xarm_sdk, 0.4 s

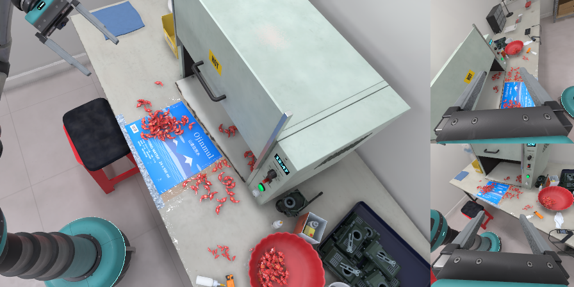R 402 -86 1182, -1 80 -60, 93 -21 -29, 80. L 179 452 1249, 86 -23 -46, -41 -84 -34, 80. Camera 507 121 1699, -6 41 -91, 96 28 6
right.set_servo_cartesian([402.1, -86.0, 1182.5, -153.8, -48.4, 57.4])
right.set_gripper_position(850)
left.set_servo_cartesian([179.1, 451.6, 1249.1, -143.3, -54.8, -57.5])
left.set_gripper_position(850)

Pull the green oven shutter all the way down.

right.set_servo_cartesian([402.2, -86.1, 1162.8, -153.8, -48.4, 57.4])
left.set_servo_cartesian([179.2, 451.7, 1228.3, -143.4, -54.8, -57.4])
